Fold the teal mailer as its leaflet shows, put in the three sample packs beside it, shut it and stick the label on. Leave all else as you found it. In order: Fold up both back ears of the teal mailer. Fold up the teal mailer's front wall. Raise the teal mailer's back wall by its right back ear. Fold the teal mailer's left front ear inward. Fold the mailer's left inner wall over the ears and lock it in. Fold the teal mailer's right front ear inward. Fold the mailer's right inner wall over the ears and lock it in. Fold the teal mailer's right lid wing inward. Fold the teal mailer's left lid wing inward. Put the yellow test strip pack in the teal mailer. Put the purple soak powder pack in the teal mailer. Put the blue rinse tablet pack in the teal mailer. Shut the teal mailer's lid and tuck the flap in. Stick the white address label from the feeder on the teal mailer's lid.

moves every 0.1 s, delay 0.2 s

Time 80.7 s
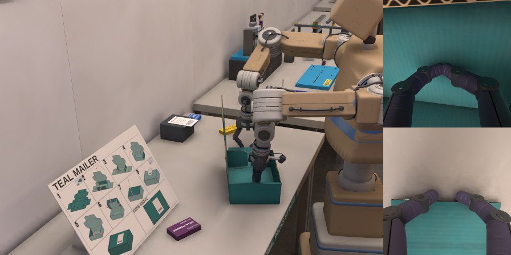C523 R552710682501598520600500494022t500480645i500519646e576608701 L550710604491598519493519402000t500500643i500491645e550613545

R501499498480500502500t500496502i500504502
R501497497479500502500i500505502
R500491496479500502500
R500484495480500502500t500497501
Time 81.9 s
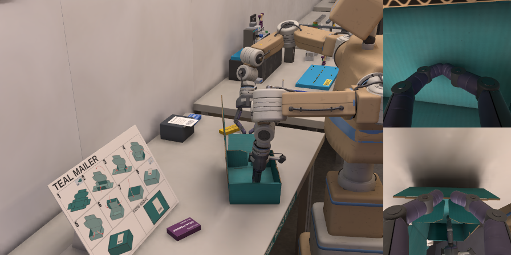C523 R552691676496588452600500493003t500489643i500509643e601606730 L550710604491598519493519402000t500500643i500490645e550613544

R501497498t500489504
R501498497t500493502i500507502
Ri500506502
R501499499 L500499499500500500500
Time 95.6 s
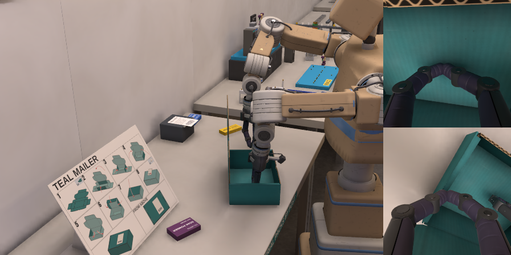C523 R550687638500600500530500405000t500494645i500504646e572593681 L550710604491598520494519402000t500500643i500491645e550614544

R495495518485513500500t500499499i500499499
R493494523482504501500 L502509500
R493494524481502501500i500499499
R493495523480502501500
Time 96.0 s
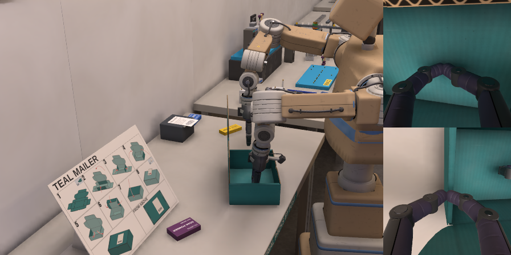C523 R548686642499599486491486401000t500492645i500505646e574596692 L550710604491598520494520402000t500500643i500491645e550614544

R492495522480502501500
R491496522481502501500t500499501i500501501
R488496523481502501500
R480497524482502502500t500500501
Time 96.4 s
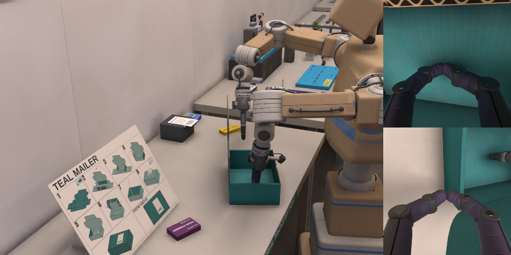C523 R544684652498589455488455411000t500491645i500506646e586603716 L550710604491598520494519402000t500500643i500491645e550614544

R470499523484502502500t500502500
R460501516489502501500i500499500
R456503505t500499500i500500499
R474503483t500508496i500486493
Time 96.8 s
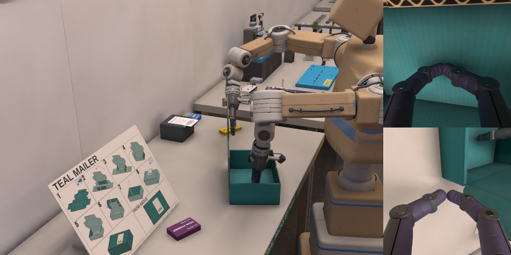C523 R531684661496577436486436424000t500492646i500507647e587610718 L550710604491598519494519402000t500500643i500491645e550614544

R499501467t500517490i500474484
R524500472t500523486i500467477e511501513
R537500482t500516491i500476485
R535498478t500509495i500485492
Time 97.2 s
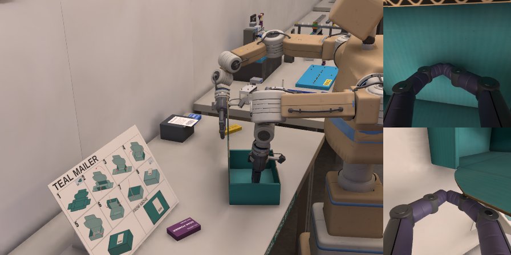C523 R526685653496577436486436425000t500493644i500504645e582611711 L550710604491598520494519402000t500500643i500491645e550614544

R525496466t500502498i500495497
R508495458t500498500i500502501
R490495456i500503501
R474498464
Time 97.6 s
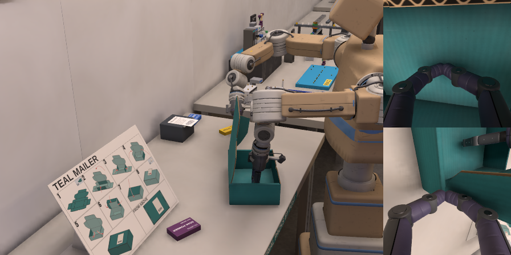C523 R538684641495577436485436425000t500490645i500502644e586612716 L550710604491598519494519402000t500500643i500491645e550614544

R467502474t500501499
R476502486
R491500495t500509495i500489493
R498499499500500501500t500519490i500477485
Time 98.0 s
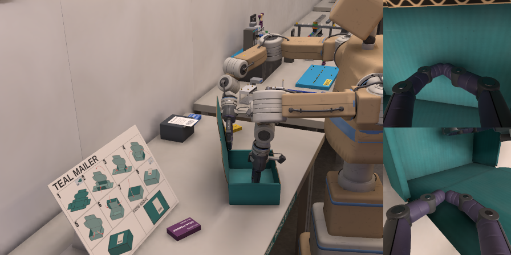C523 R528685630496577436485436425000t500489645i500504644e577613703 L549710604491598520494519402000t500500643i500491645e550614544

Rt500524487i500472480
Ri500472481
hold
Rt500522488
Ri500471481
hold
R501498498
R516499492t500523488i500470481
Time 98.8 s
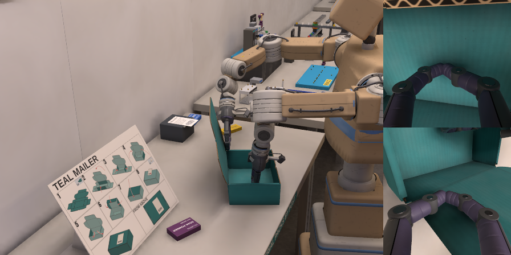C523 R528685630496577436486436425000t500493644i500503643e577613703 L549710604490598520494519402000t500500643i500491645e550614544

R534499487e510501517
R545498489504500501500i500470480
R547496493509500502500i500469479
R545495499514499503500
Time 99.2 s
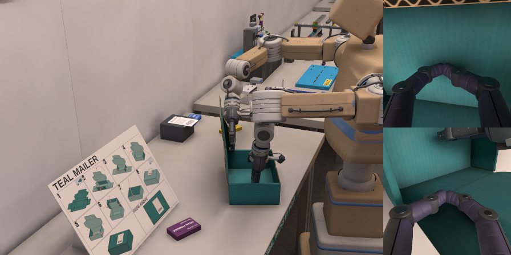C523 R537685627495577436486436424000t500493645i500503644e580613709 L549710604491598520494519402000t500500643i500491645e550614544

R542494504516498503500
R526496504511498502500
hold
Rt500519489i500473482
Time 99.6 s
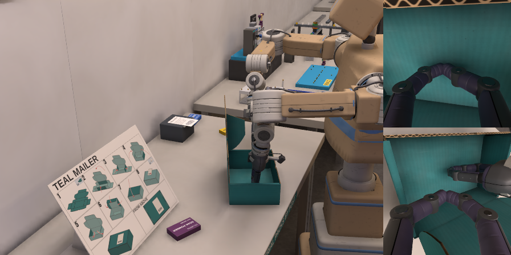C523 R555683628491587452490451413000t500493645i500503644e581608710 L549710604490598520494519402000t500500643i500491645e550614544

Rt500513493i500481489
Rt500506496i500490495
Rt500499500i500501500
Rt500499499i500502500 L503497494501500499500t500485491i500531482
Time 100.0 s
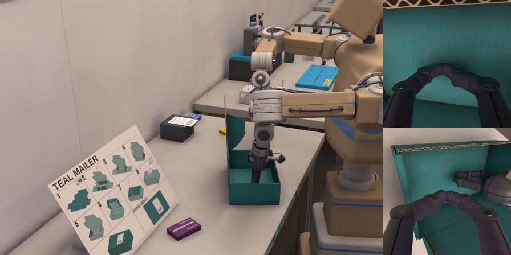C523 R556683628492588453491453412000t500493645i500503645e581607709 L549710604491598520494519402000t500500643i500491645e550614544

R501499500 L503477486504500499500t500496497i500518491
L500459477508499499500t500509502i500501499
Rt500509496i500487494 L500455467510499498500t500513503i500495501
R500507493504500500500t500518490i500475484 L500458460512498497500t500501502i500503501e506480428
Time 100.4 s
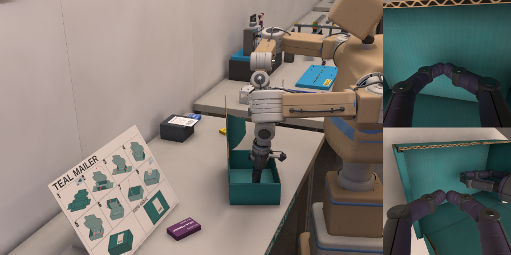C523 R556683628492588453491453412000t500490644i500506645e581607709 L550704601491597524494523403000t500503643i500491646e550612539

R495523483510500501500t500519489i500474482 L499462458513499497500t500498501i500503501e516483423
R492534476514499501500t500511494i500483490e473505446 L493467455514499496500
R492537474516499502500t500504497i500493496 L483478453514499494500t500498499i500504498
R492535476515499502500t500497500i500502501 L474487454514500493500t500490495i500515492
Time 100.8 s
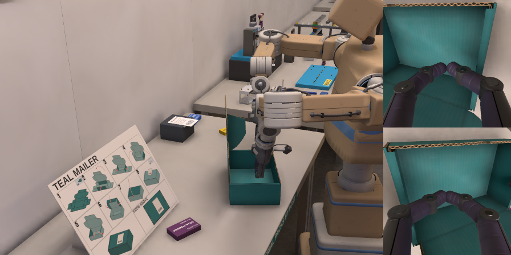C523 R554690624492592461491461409000t500493643i500503643e577608703 L550688585493591540497540409000t500507646i500492647e553602510

R494537479513499502500t500497501i500504502 L469496455513500493500t500482490i500527484
R495532486510499502500 L463498461512500494500t500487494i500519490
R498527494t500503499i500496498 L457500469509500496500t500495498i500509497
R501518500t500514493i500481489 L454502483506500498500t500499499i500502499
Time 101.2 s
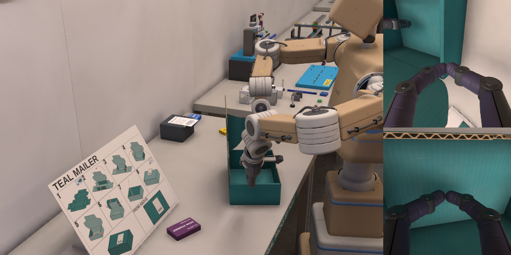C523 R551706614490598481494480402000t500489644i500506645e570613678 L538683565501581558503558419000t500505645i500495645e568605484

Rt500519489i500470479 L451503498t500499499
R502508501t500518491i500470480 L466504513t500499499
Ri500470481 L493502527
Rt500517492 L520501528
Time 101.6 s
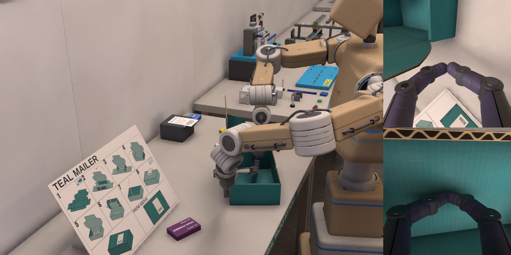C523 R550710613489598483494482402000t500495640i500505643e570617672 L519684559504576565504564424000t500507645i500494646e565608487

Rt500517492 L537500516
R502507501501500500500i500469481 L540499512500500500500
Rt500518492 L535497522
Ri500468481 L521495535e492499513
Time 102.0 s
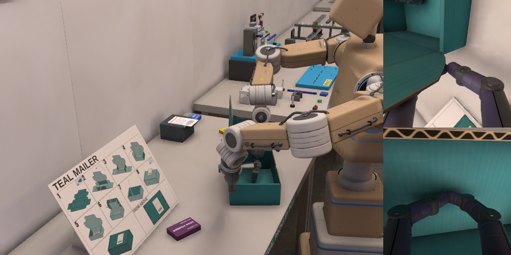C523 R550710613489598483494482402000t500496641i500505643e570617672 L527685568503577564504564423000t500508645i500494645e564609488

Re500504499 L506494544
L489496543i500499500
Rt500518491i500467480 L474499537t500497499
L475503523
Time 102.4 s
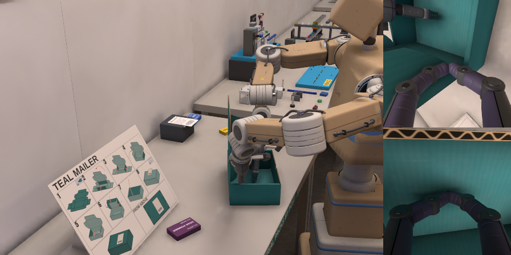C523 R550710614489598483494483402000t500497642i500506644e570617672 L533684582504577564504564423000t500509646i500496645e561610492

L486501511t500498499
Lt500490495i500512494
Lt500481490i500524486
Lt500476486i500531479
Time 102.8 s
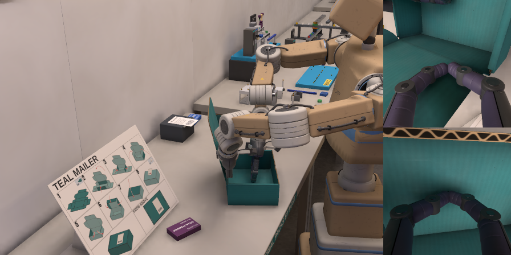C523 R550710614488598483494483402000t500497642i500506644e570616671 L525685589504577564504564423000t500508645i500495645e555611503

hold
Lt500477486
hold
Li500531479
Lt500476486
L508499503
L527499506
L542499506498500501500
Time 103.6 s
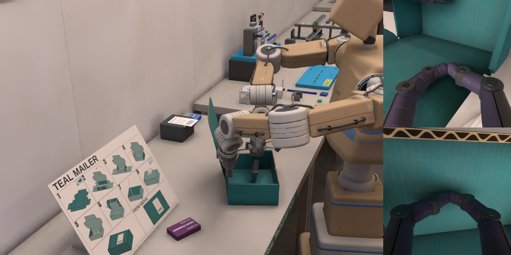C523 R550710614488598483494483402000t500497642i500506644e570616671 L525685589504577564504564423000t500506645i500496644e555611503

L547497501494500503500
L547495495489501504500e499485501
L545494490485501506500e496476511
L533496489486501505500
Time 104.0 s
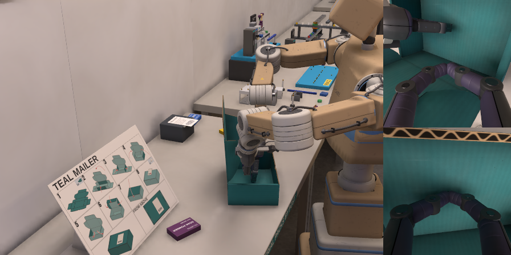C523 R550710614488598483494483402000t500497642i500506644e570616672 L542684591501580560503560420000t500506645i500496645e557611499

L516497494493501503500
hold
Lt500483490i500524485
Lt500489494i500516492
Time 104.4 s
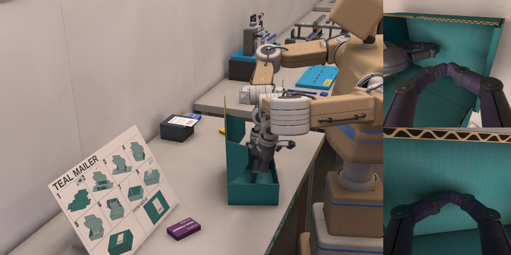C523 R550710614488598483494482402000t500497642i500506644e570616671 L553683588497588547498547412000t500506645i500496645e555603503

Lt500496498i500506498
R504505500 L502498497499499500500t500500499i500500499
R504489500t500511495i500475487 L507497479496495500500t500509501i500491502
R504471500t500499501i500493497 L511497460493491501500t500524502i500473503
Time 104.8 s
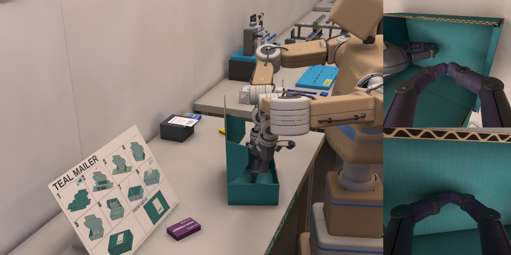C523 R550710614488598483494482402000t500497642i500506644e570616671 L553683587497588547499547412000t500507645i500495645e555603503

R502457500t500491503i500506501 L507498451490488501500t500535501i500464502
R503454503t500489502i500509501 L495500452489487501500i500470500
R506460514500498499500t500480502i500520501 L476503465489487501500
R509468527501496499500t500475501i500526501e505474526 L460506478490487501500i500493499e498493506
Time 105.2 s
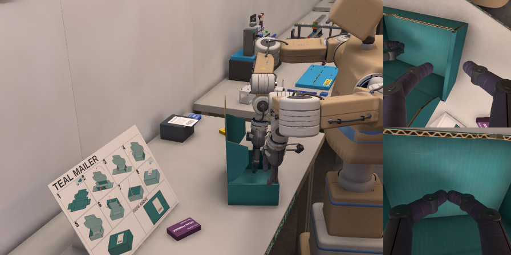C523 R551698613489598483494483402001t500491645i500508645e570610673 L555683570491593537511538408051t500536647i500468648e560600495

R512479540502494500500 L451507485490488501500t500501500
R516489548502492500500 L450507487490489502500
R519492552502491499500 L448507487490489502500t500499500i500501500
R519493552503491499500 L449508488491489502500
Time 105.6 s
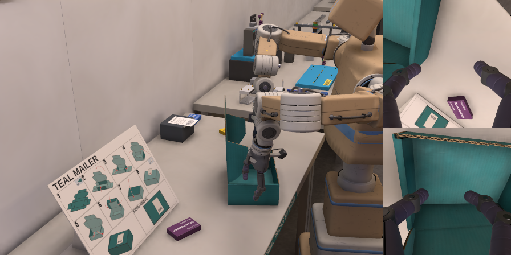C523 R554686626489598484501484401051t500465646i500533647e572599684 L538686559485597521528524407071t500544646i500457647e560598496

R518493553503491500500 L448508488491488502500
R518494552503491500500e526493542 L449508488491488502500t500499500e487503536
R517494552503492499500e529494540 L449508488491489502500e487505541
R515495551503492499500e530497537 L450508488491489502500e490510546
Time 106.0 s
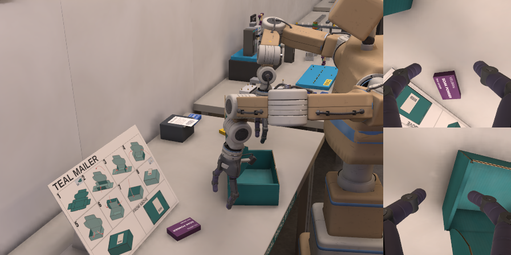C523 R561683652491599487516488402055t500464646i500535647e582596709 L513690552482598503545511411069t500543646i500457647e554599510

R510498547502492499500e529500531 L455508489492490502500
R504500542502492499500 L459507490492491502500
R498502541503493500500 L467505492494493503500
R492505545503492500500 L482501496
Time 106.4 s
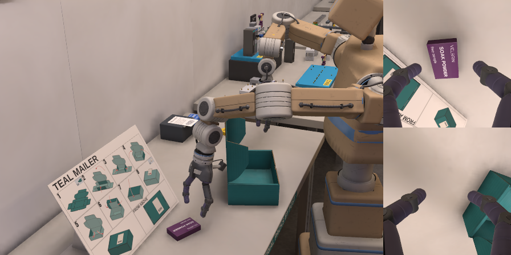C523 R565682670493599488526490404055t500464646i500535647e592595721 L495694547482598490556502417069t500543646i500457647e550602524

R486507548503492500500 L496499499
R481509548503491500500
R479511547503491500500
R478511547503492501500
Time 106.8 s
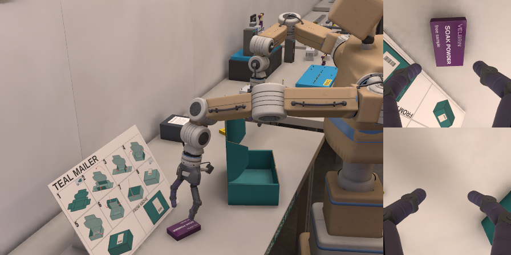C523 R560685690495599491537493407055t500464646i500536647e601597729 L488695545481597486560500420069t500543646i500457647e549607536

R478511548503492501500e493504496
R479511547504491501500e488502492
R478510547504491501500
R477510547504491501500
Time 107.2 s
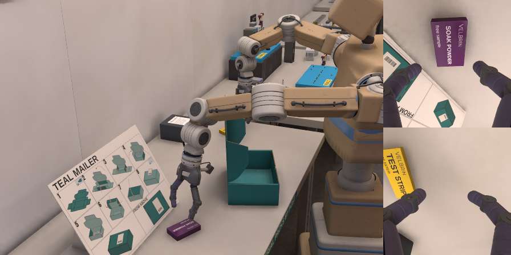C523 R549691713496600493549496413055t500464646i500536647e600600729 L488695545480597486560500420069t500543646i500457647e549607536

R480508540503493501500
R490504521502496501500
R497499504
hold
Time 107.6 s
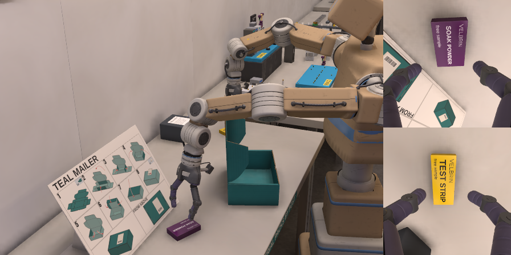C523 R541695728496600495557498418055t500464646i500536647e595602725 L488695545480597486560500420069t500543646i500457647e549608535

hold
hold
hold
L503499497
L504499496
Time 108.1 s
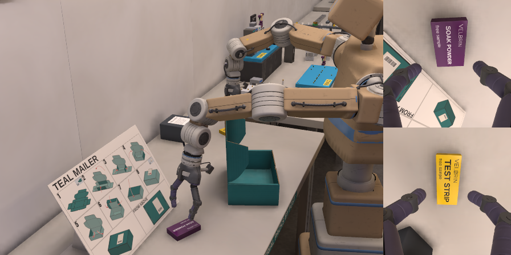C523 R540695729496600496558499418055t500464646i500536647e594603724 L488695545480597486560500420069t500543646i500457647e549607535

hold
hold
hold
R501512498 L503512498
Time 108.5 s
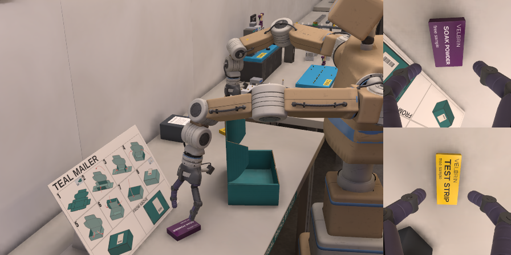C523 R540695728496600496558500418055t500464646i500536647e594603724 L488695545480597486560500420069t500543646i500457647e549607534

R500525496 L503525497
R499527496 L503528497500499500500
R500521497 L502522497
R502517498 L503518498
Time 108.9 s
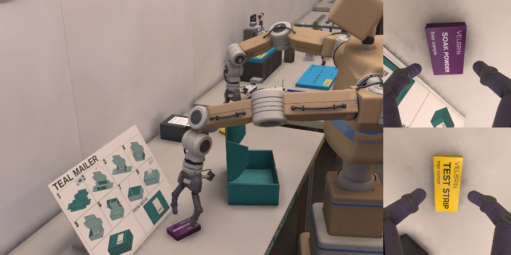C523 R540702728496600496558499418055t500464646i500536647e593606724 L489702544481597485560500420069t500543646i500458647e549611535

R502514498 L503514499
R501507498 L503508498
R501501499 L503502498
hold
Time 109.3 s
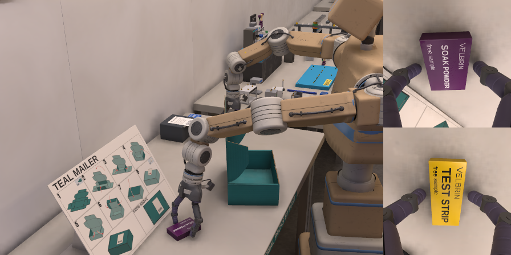C523 R540710728496600496558499418055t500464646i500536647e591612722 L488710544481597485561500420069t500543646i500458647e550618538

Rt500505500i500495500 Lt500495500i500505500
hold
Rt500505500 Lt500495500
Rt500505500i500495500 Lt500495500i500505500
Rt500505500i500495500 Lt500495500i500505500
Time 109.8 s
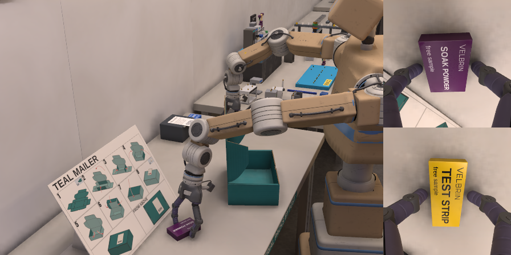C523 R540710728496600496558499418049t500467646i500533647e591612722 L488710544480597485561500420061t500539646i500461647e550619538

Rt500505500i500495500 Lt500495500i500505500
Rt500505500i500495500 Lt500495500i500505500
Rt500506500i500498500 Lt500499500i500502500
Rt500504499i500495499 Lt500496499i500508498
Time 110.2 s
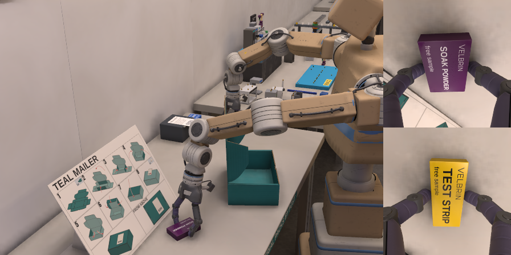C523 R540710728496600496558500418040t500472646i500529647e591612722 L488710544480597486561500420053t500534646i500464647e550619538

Rt500507498i500488497 Lt500492498i500514497
Rt500509497i500483495 Lt500490497i500516496
Lt500490498i500515497
Rt500511497i500484496 Lt500489498i500516497
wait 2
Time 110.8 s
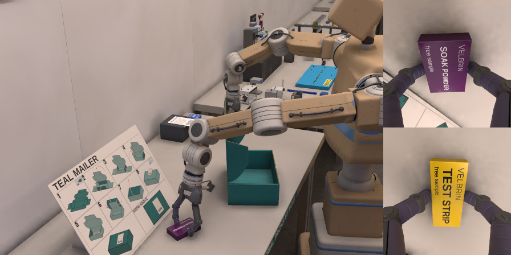C523 R540710728496600497558500418036t500474646i500527646e591612722 L488710544481597485561500420049t500532646i500466646e550619538

hold
hold
L503497498
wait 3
R502480497
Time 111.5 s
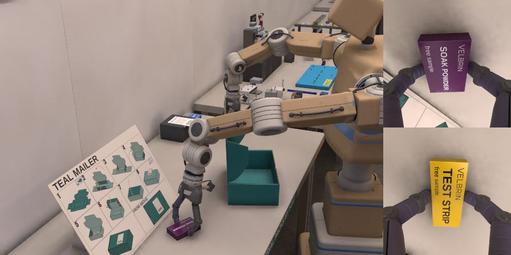C523 R540710728496600497558500418036t500474646i500527646e591612722 L488710544481597485561500420049t500532646i500466646e550618538

R503462492500501500500
R507463475500504500500
R513474457500507500500
R515484449500508499500
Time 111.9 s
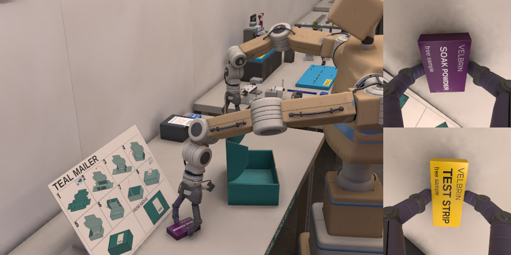C523 R540701725495600497557500418036t500474646i500527646e593607724 L488710544481597485561500420049t500532646i500466646e550618538

R515487446500509499500
R515488444500509499500
R515488445499509500500e489494490
R516488445499509500500e486492487
